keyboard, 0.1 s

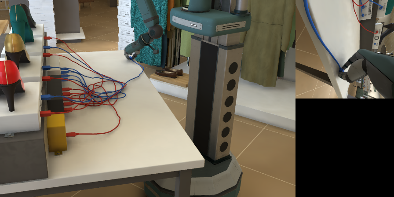R -80 613 1924, -11 75 66, -97 7 -24, 0, tips 15 36 124, 16 59 126, 6 44 71. Base. Camera 628, 1 41 91, 100 -2 0

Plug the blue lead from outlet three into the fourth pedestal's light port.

> r10 middle 0 0 -1
